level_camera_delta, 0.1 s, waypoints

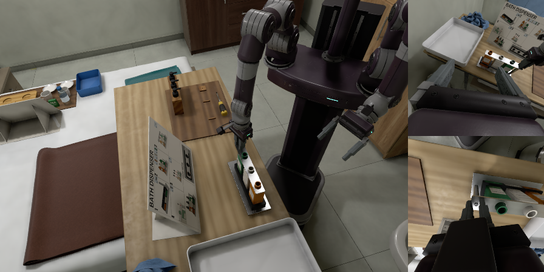R 92 912 721, 1 100 1, 56 0 -83, 17. L 380 739 558, -72 55 -43, -52 0 86, 94. Base. Camera 1062, -5 76 65, 100 7 0

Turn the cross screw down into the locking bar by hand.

R500500500500539500487 L500500500500500500500 B500500500
